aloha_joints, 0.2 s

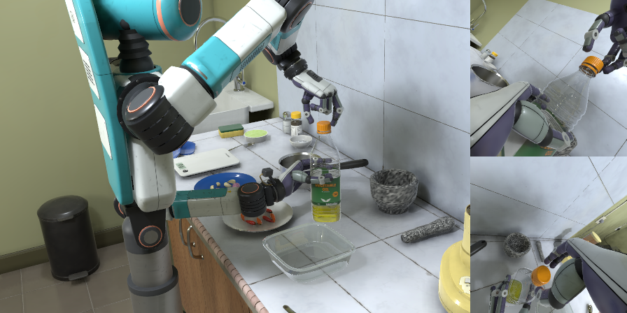R joints 125 -8 -125 87 99 -81 131, 511 68 287, 0 0 -100, 68 -73 0, 46, tips 15 16 122, 24 76 123, 6 78 123, -8 31 78, -18 32 70. L joints -3 10 -29 103 -90 -34 172, 519 67 134, 85 -53 -3, -52 -82 -23, 68, tips 29 -6 125, 22 -93 122, 5 -85 124, -17 -80 123, -29 -102 98. Torso joints 457. Camera -178 -1158 756, 31 88 -37, 93 -37 -9
[-0.056, 0.176, -0.501, 1.796, -1.576, -0.599, 2.995, 0.73, 0.029, -0.006, 0.125, 0.022, -0.093, 0.122, 0.005, -0.085, 0.124, -0.017, -0.080, 0.123, -0.029, -0.102, 0.098, 2.188, -0.133, -2.181, 1.525, 1.736, -1.416, 2.278, 0.49, 0.015, 0.016, 0.122, 0.024, 0.076, 0.123, 0.006, 0.078, 0.123, -0.008, 0.031, 0.078, -0.018, 0.032, 0.070, 0.457]

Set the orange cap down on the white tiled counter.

[-0.059, 0.174, -0.500, 1.781, -1.569, -0.599, 3.004, 0.57, 0.021, -0.067, 0.105, 0.022, -0.073, 0.123, 0.005, -0.062, 0.120, -0.014, -0.056, 0.119, -0.028, -0.102, 0.098, 2.138, -0.124, -2.164, 1.511, 1.688, -1.435, 2.288, 0.44, 0.015, 0.017, 0.122, 0.024, 0.073, 0.123, 0.006, 0.073, 0.123, -0.008, 0.031, 0.078, -0.018, 0.032, 0.070, 0.456]
